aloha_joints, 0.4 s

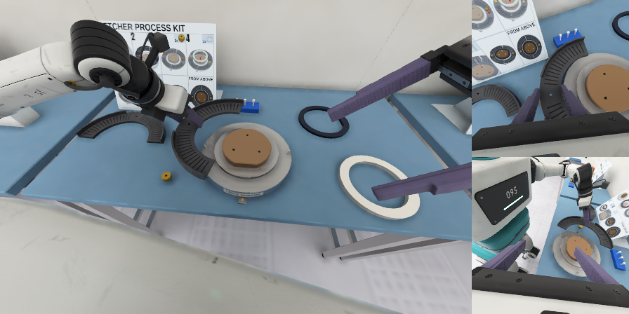R joints 72 54 -39 115 -50 90 -37, 328 -106 248, -20 73 -65, 96 29 2, 128. L joints 81 66 -69 132 -112 86 60, 466 251 105, 53 -3 -85, -6 -100 0, 56. Torso joints 311. Camera 142 20 412, 59 16 -79, 26 -97 0
[1.415, 1.161, -1.203, 2.309, -1.960, 1.504, 1.049, 0.44, 1.263, 0.940, -0.674, 1.999, -0.871, 1.564, -0.650, 1.00, 0.311]

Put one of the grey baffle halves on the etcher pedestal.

[1.431, 0.918, -1.247, 2.385, -2.039, 1.755, 1.498, 0.36, 1.262, 0.941, -0.673, 2.001, -0.871, 1.563, -0.650, 1.00, 0.311]
